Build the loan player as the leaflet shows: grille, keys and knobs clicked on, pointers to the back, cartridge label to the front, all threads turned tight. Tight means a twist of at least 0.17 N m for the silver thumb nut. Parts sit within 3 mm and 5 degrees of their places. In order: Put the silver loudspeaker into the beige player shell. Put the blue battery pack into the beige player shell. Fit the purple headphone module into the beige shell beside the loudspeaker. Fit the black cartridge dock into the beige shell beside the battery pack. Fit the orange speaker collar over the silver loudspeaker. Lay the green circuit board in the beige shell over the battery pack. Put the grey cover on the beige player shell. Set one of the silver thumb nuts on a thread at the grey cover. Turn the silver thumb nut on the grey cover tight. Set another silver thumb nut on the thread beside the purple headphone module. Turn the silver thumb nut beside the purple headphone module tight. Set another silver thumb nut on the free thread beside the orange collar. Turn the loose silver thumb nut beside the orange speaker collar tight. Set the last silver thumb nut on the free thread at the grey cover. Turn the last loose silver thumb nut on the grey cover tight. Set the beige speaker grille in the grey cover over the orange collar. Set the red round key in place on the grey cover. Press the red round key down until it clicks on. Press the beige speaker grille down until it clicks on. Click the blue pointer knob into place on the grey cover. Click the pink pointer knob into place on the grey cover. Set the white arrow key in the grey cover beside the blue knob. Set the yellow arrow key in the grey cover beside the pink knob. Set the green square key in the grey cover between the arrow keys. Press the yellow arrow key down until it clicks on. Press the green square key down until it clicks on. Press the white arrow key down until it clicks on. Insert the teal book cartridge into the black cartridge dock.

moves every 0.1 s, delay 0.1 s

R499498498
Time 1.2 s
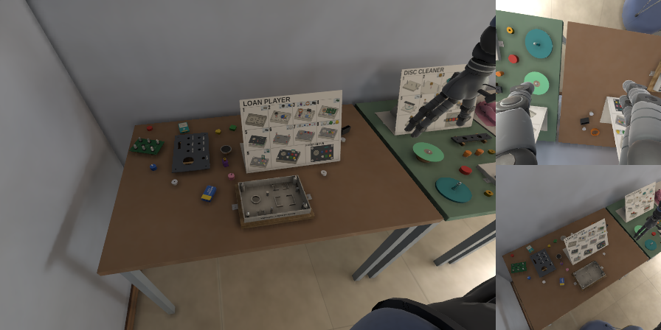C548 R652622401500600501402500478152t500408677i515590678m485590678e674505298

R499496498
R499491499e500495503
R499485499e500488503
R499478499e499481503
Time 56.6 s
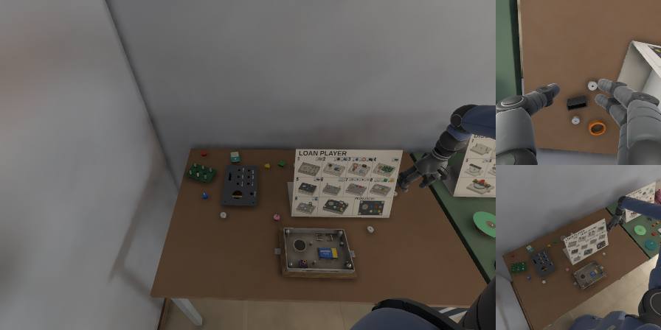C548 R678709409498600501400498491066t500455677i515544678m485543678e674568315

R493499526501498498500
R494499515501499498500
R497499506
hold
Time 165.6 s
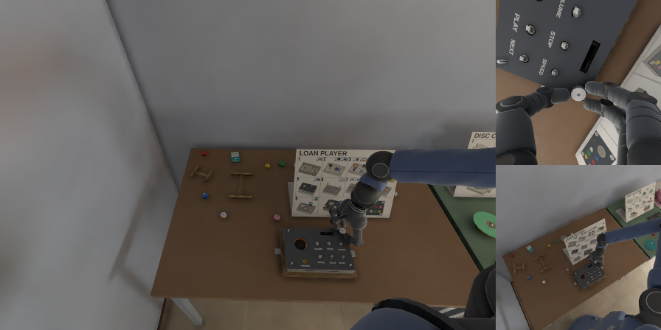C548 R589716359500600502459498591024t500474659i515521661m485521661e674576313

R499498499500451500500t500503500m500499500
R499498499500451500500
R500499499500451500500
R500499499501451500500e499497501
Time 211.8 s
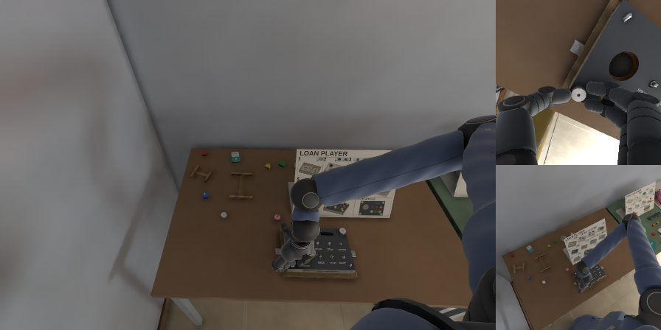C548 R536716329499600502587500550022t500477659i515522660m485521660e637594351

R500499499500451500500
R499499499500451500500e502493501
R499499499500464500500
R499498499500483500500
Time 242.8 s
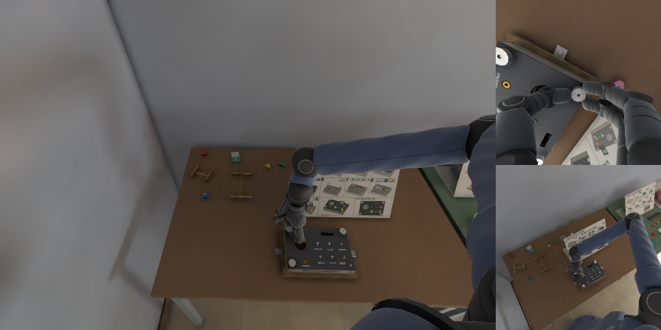C548 R537716360499600502453498588019t500476659i515517661m485519661e639591350

R500499499500452500500t500502500e500493502
R499498499500451500500
R499498499500451500500
R499499498500452500500
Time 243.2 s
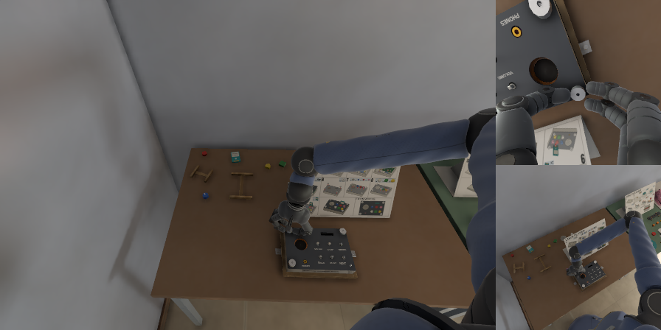C548 R538716360499600502410498544023t500476659i515521660m485521660e639588351

R500499499501452500500e500493502
R499498499501451500500
R499498499500451500500
R499499498500451499500e499494503
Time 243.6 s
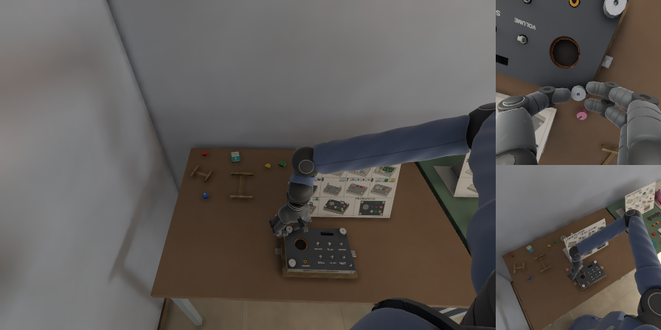C548 R537715361498600502406499466022t500477659i515521660m485521660e638586352

R499499499501451499500
R499498499500452500500
R499499499500452500500e500493502
R499498499500452500500
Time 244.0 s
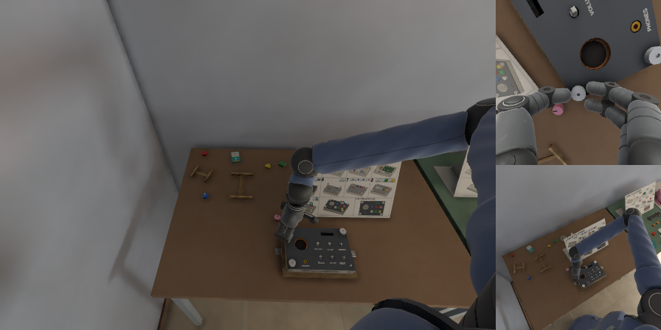C548 R538716360499600502452501413022t500477659i515521660m485521660e637584354

R499498499500451500500
R499499499500451500500e499492503
R500499499501451500500
R499498499501451500500
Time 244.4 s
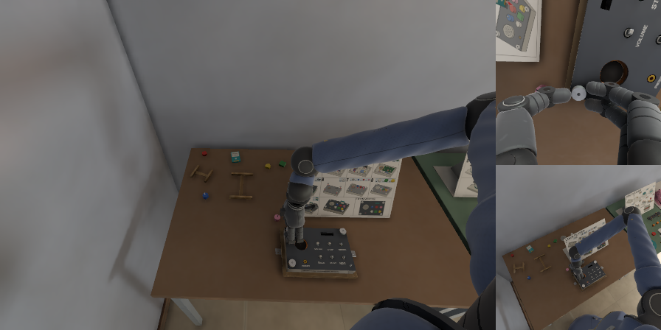C548 R537715360499600501512502401022t500477659i515521660m485521660e636581356

R500499498500452499500e500493503
R499498499500452500500
R499498500500452500500e498492503
R499499499500451500500
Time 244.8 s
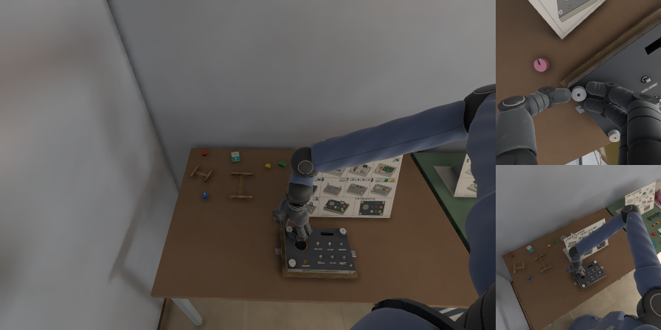C548 R537715360499600502580502440022t500477659i515521660m485521660e634578357

R499499499501451500500
R500498498501451500500e497491503
R499498499500452500500
R499498499500452500500
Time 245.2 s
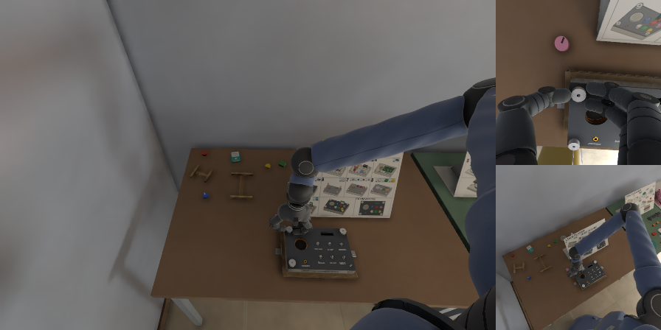C548 R538715360499600502600501507022t500477659i515521660m485521660e633574359

R500499499500451500500
R500499499500451500500e496490504
R499498499501452500500
R499498499501464499500
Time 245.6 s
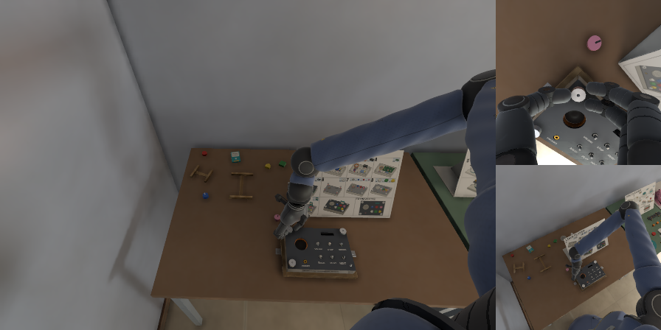C548 R537716360499600502570500571022t500477659i515521660m485521660e631571361

R499499498500483499500
R499499500500496500500
hold
hold
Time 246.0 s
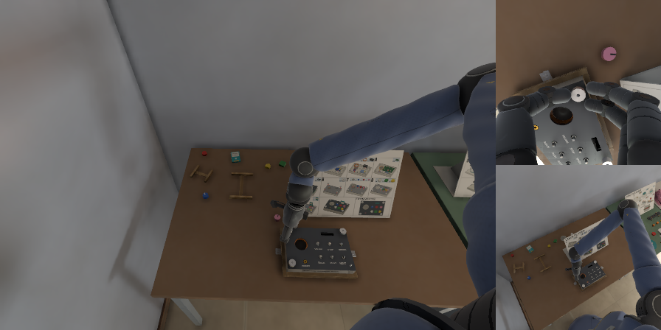C548 R538716360499600502543499590022t500477659i515521660m485521660e630569362

Ri500499500m500499500
R499499498i500495500m500495500
R499499498500501500500
Ri500495500m500495500
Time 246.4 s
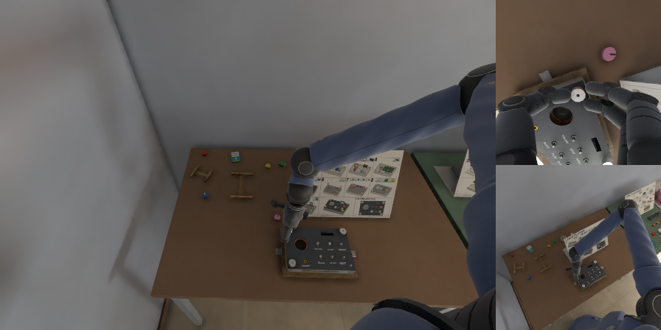C548 R538716360499600502544499590019t500477659i515519660m485519660e630569362

R500498498500503500500i500495500m500495500
R500499498500508500500i500495500m500495500
R499499499500516500500i500495500m500495500
R499499499500530500500t500504499i500498499m500498499
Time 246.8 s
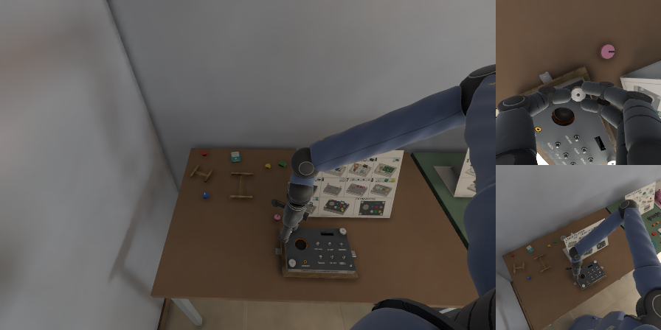C548 R538716360499600502551499586014t500477659i515514660m485514660e630569362

R499499498500542500500t500511495i500495496m500493495e505508495
R499499498500548500500t500516491i500491493m500488492
R499499498500550500500t500516491i500488493m500486491
R499499498500551500500t500517491i500486492m500484491e506507495
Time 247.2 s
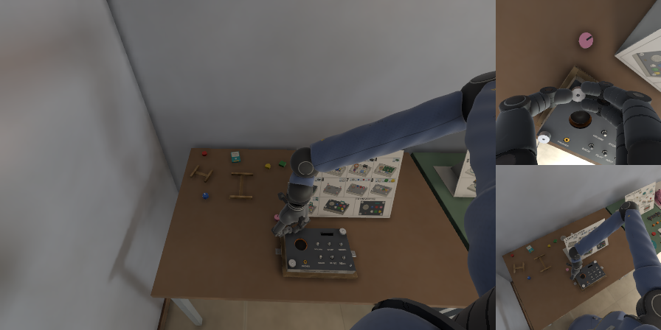C548 R538716360499600502591500541012t500480658i515513660m485515661e632572360

R500499499500550500500
R499499499500550500500
R499499499500551500500
R499499498500550500500e505507495
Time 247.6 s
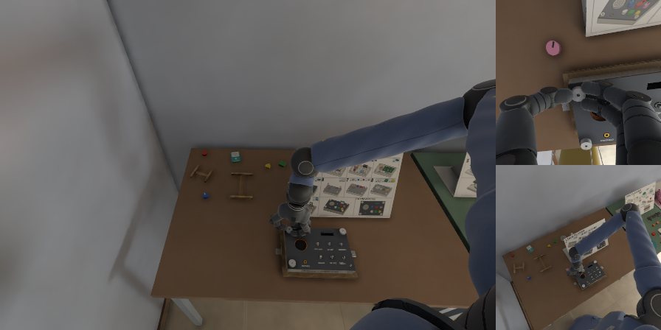C548 R538716360499600502595501468011t500480658i515513660m485515661e634576358

R499499498500550500500
R499499499500550500500
R499499499500551500500e506506495
R499499499500550500500
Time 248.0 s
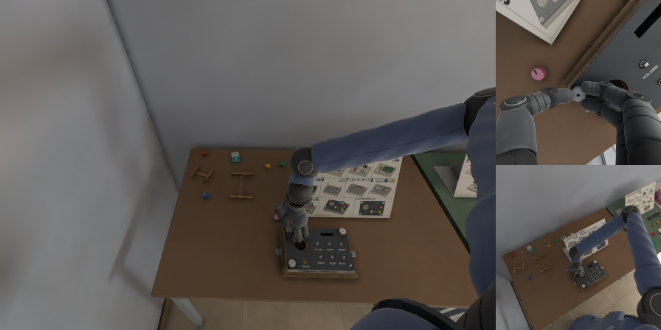C548 R538716360499600501549502413011t500480658i515513660m485515661e635579357

R499499499500550500500
R499499499500550500500
R499499499501550500500t500516491m500483490e505506495
R499499499501550500500
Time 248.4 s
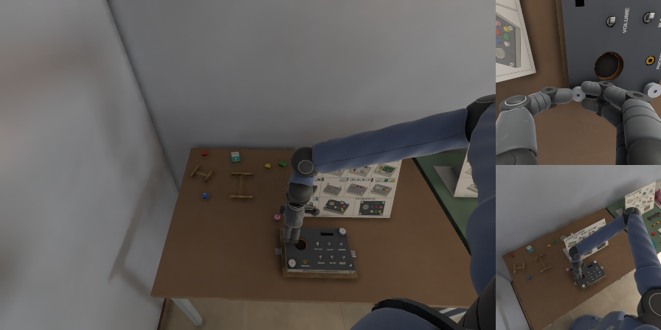C548 R538716360499600501486501401011t500480658i515513660m485515661e637582355

R499499499500550500500
R499499499500551500500e504506495
R499499499500551500500
R499499499500550500500
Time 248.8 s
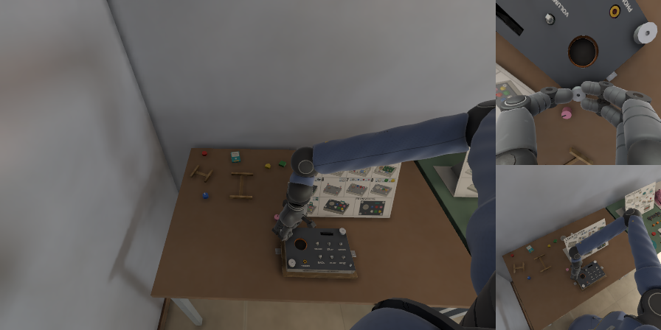C548 R537716360499600502417500444011t500480658i515513660m485515661e638585353

R500499499500550500500e504506495
R500499499500550500500
R500499499500550500500
R500499499500550500500e503506495
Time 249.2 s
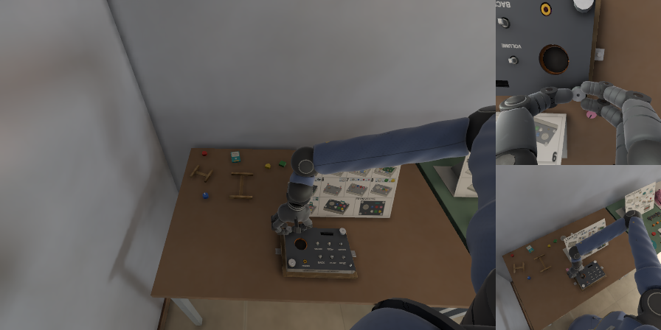C548 R538715360499600502401498514011t500480658i515513660m485515661e639587352

R500499499500550500500
R499499498500550500500
R500499498500551500500e502504496
R499499498500550500500
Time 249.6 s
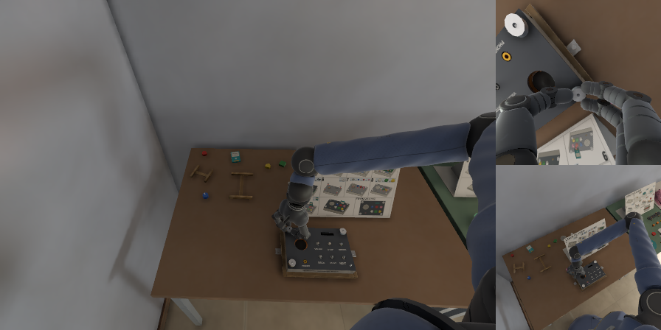C548 R538715360499600502436498577011t500480658i515513660m485515661e640590350

R499499499500550500500
R500499498500544500500
R500499498500526500500
hold
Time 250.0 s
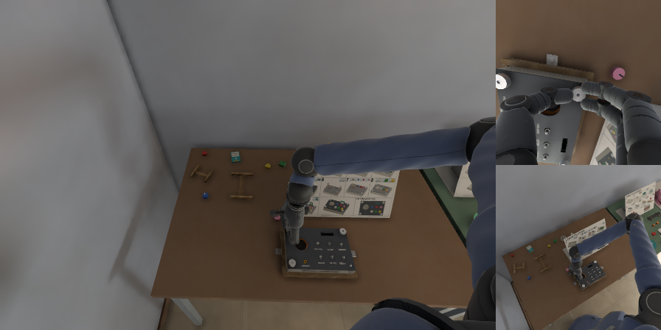C548 R538716360499600502497498600011t500480658i515513660m485515661e640593348

Rt500516492m500482489
hold
Rt500510495i500490495m500488493
R499499499500496500500t500502499i500497499m500497499
R499499499500487500500t500499500i500501500m500501500
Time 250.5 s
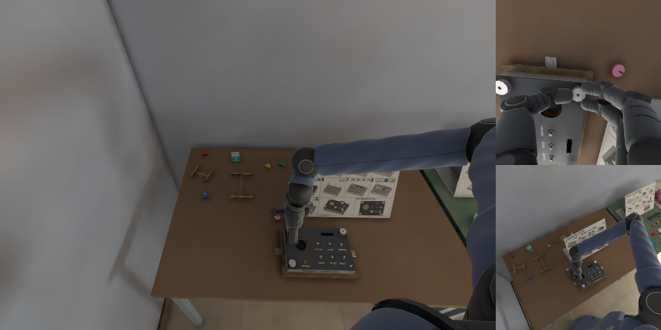C548 R538716360499600502499498600011t500480658i515513660m485515661e640593348

R499499499500471500500t500497500i500503500m500503500e499493503
R499499499500458500500t500496500i500504500m500504500
R499499500500452500500t500495500i500507500m500507500
R500499499500451499500
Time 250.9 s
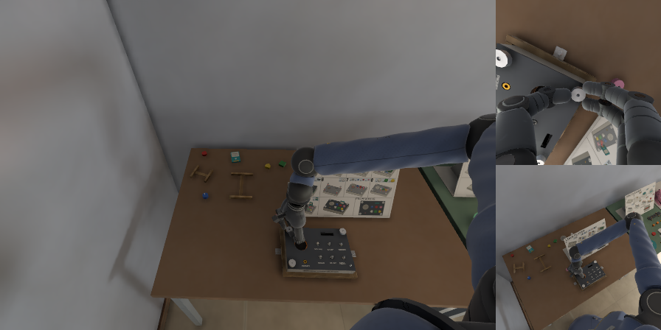C548 R537716360498600502455498589018t500477658i515517660m485518661e640591349

R500498499500452499500t500499500m500503499e499494503
R499498499500452500500t500502500
R499498499500451500500e501493502
R499499499500451500500t500502500
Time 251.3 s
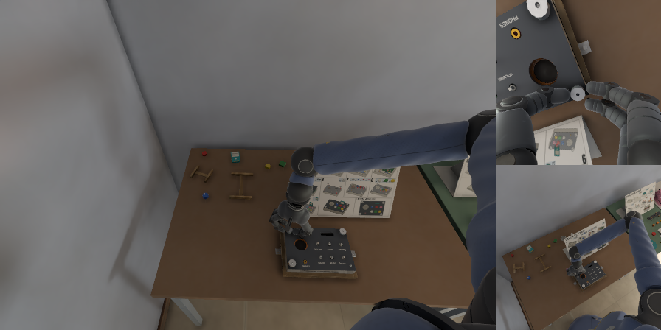C548 R537716360499600502411498546024t500475658i515521661m485522660e639589351

R499498499501452500500e500491503
R499499499500452500500
R499498499500451500500
R499499498500451500500
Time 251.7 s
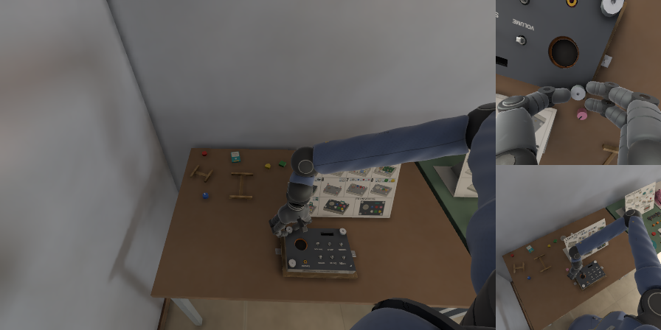C548 R537716360499600502405499468023t500477658i515522661m485522660e638586352

R499499499501452500500e499494502
R499498499501452500500
R499498499500451500500
R499499498500451499500e498493504
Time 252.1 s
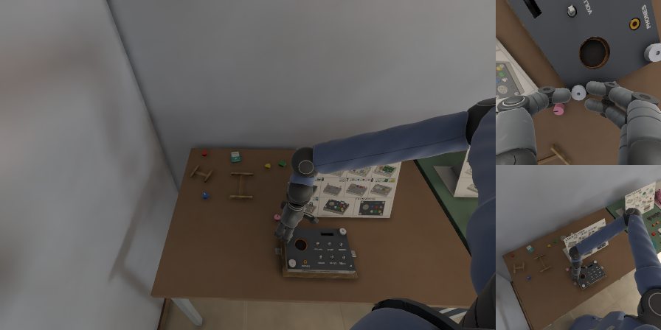C548 R537716360499600502450501414023t500477658i515522661m485522660e637584354

R499499499500452499500
R499498500500452500500
R500498499500452500500e501491502
R500498499501451500500
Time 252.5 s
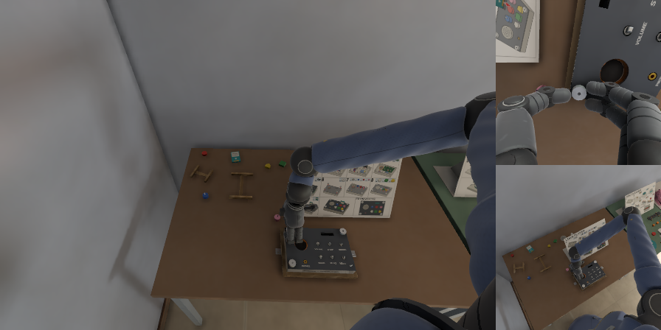C548 R537716360499600501519502402023t500477658i515522661m485522660e636581355

R499498499501451500500
R500499498500452500500e499493502
R499499499500452500500
R499499499500451500500
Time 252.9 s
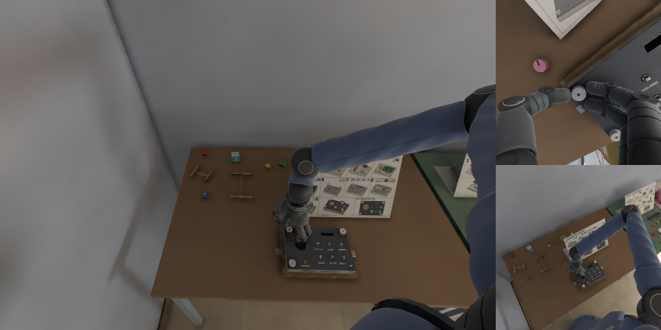C548 R538716360499600502573502431022t500477658i515522661m485522660e635578357

R499499499500451500500e497493503
R500498499501452500500
R499498499501452500500
R499499498500452500500e498492503
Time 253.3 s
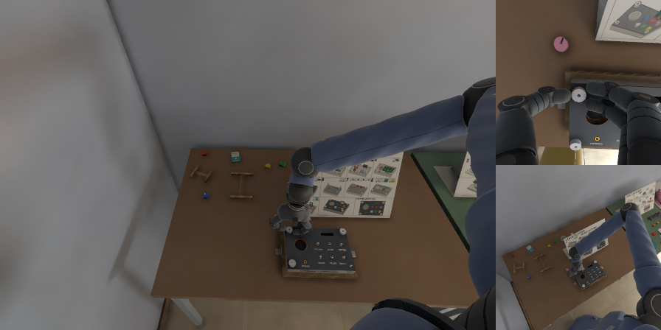C548 R538716360499600502600501505022t500477658i515522661m485522660e633575359

R499498499500451499500
R499498500500451499500
R499499499500452500500
R500499499500455500500e498491503
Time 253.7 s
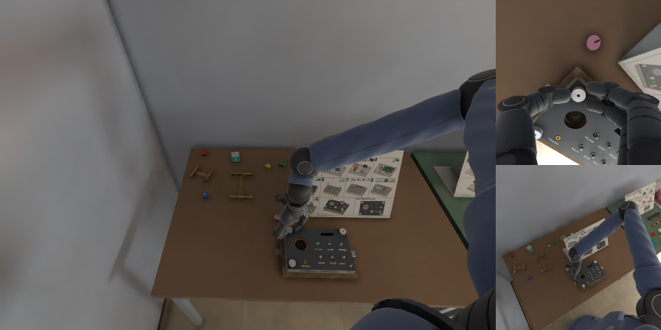C548 R537716360499600502572499569022t500477658i515522661m485522660e631572361

R500498499500471500500
hold
hold
hold
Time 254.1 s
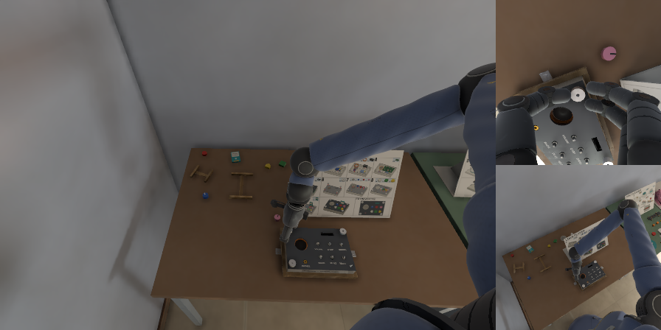C548 R538716360499600502544499590023t500477658i515522661m485522660e630569362

R499499498t500505500i500494499m500495500
hold
R500499498500501500500t500499500m500495500
R500499499500503500500i500495500m500495500
R500500499500508500500m500495500
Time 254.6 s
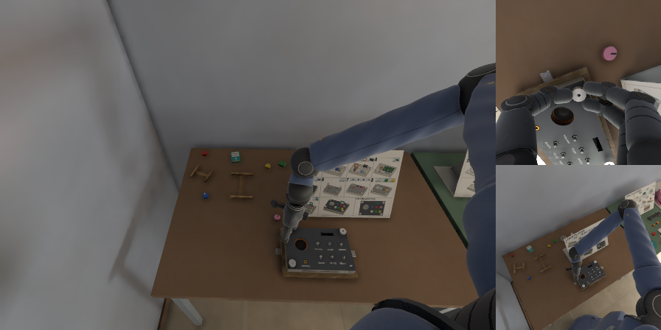C548 R537716360499600501545499589015t500480659i515517660m485518660e630569362

R499499499500515500500i500496500m500495500
R499499498500530500500t500503499i500499499m500498499
R499499498500543500500t500510496i500495497m500494496
R499499498500549500500t500515492i500491494m500489493e506509494
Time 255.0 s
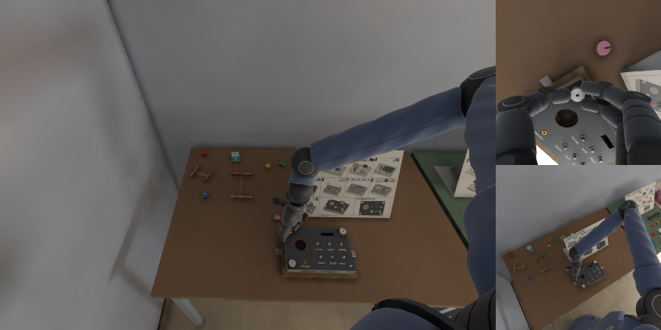C548 R538716360499600501566500575014t500477658i515513660m485514661e631571361

R499499498500550500500t500516491i500488493m500486491
R499499498500550500500
R500499498500550500500t500517491i500486492m500484491e504507495
R499499498500550500500
